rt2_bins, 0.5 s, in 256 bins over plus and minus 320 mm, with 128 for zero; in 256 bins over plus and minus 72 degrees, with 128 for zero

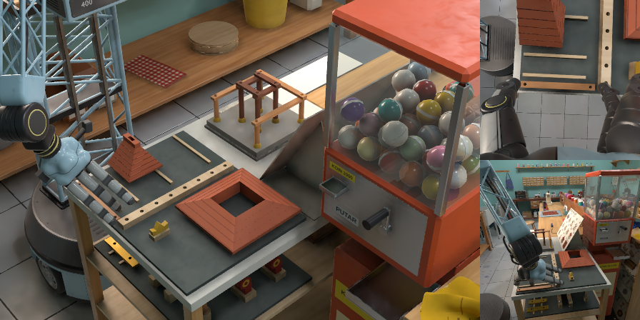R 625 -371 915, 1 47 -88, 100 -3 0, 151, tips 0 -88 176, 30 125 157, 0 86 178, -30 125 157. Camera 1872 -1012 2041, -59 52 -62, 68 74 -2

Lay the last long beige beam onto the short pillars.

0 127 128 121 128 128 128 1 128 128 128 128 128 128 128 128 128 128 128 128
